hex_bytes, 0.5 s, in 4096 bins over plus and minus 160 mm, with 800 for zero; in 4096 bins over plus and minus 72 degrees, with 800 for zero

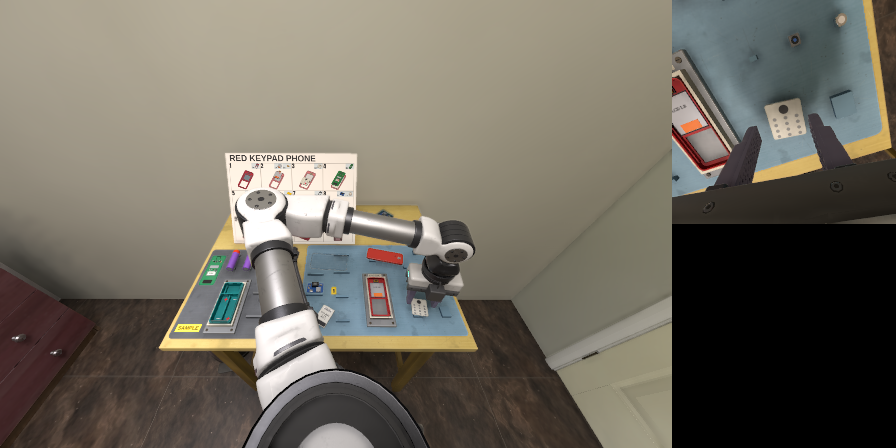R 222 541 289, 0 100 0, 99 0 -15, 51. Base. Head 0 43. Camera 586, 0 68 73, 100 0 0

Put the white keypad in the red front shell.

7F581382D800800800886800800800800800
